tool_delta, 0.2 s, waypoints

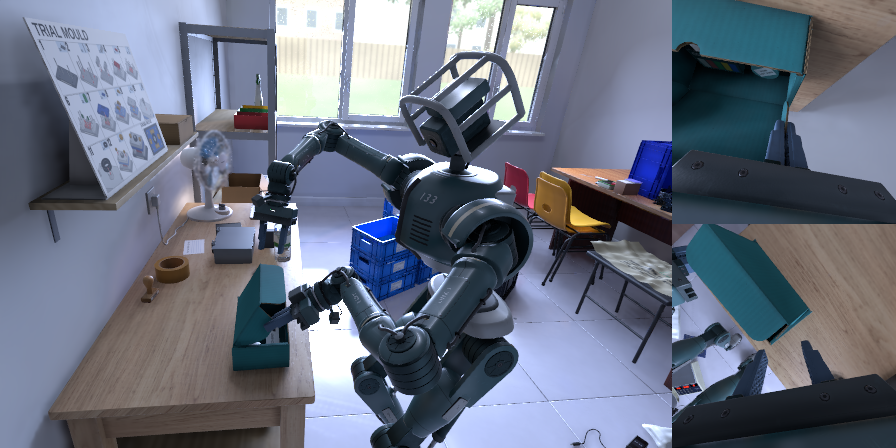R -154 485 973, -11 96 -25, -96 -3 29, 48. L -123 578 752, -84 53 -11, 11 -4 -99, 2. Base. Camera 703, 2 38 92, 100 -6 0

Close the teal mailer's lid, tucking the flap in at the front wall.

R536494515518483475507 L502501502499501500501 B500500500
